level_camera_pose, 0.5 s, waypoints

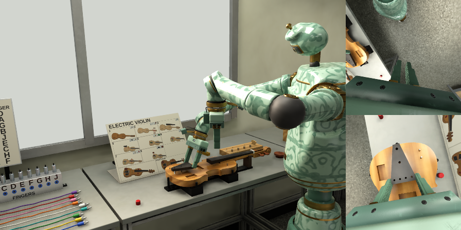R 63 581 1459, -36 91 -21, -49 1 87, 61. L 141 370 1098, 1 100 0, -12 0 -99, 13. Base. Camera 684, -1 23 97, 100 3 0
R516645615464591479451501587061 L535593524501600500488500401013 B500500500

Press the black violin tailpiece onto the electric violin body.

R516648614464591479451501587051
